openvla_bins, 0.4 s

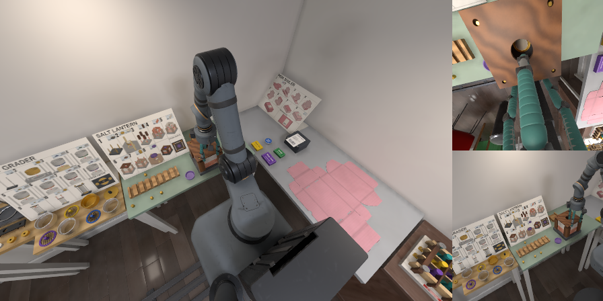R -95 15 833, -1 58 81, 49 -71 51, 78. Base. Camera 839, 0 -59 -81

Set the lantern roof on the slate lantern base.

128 134 136 128 128 128 140 128 128 128
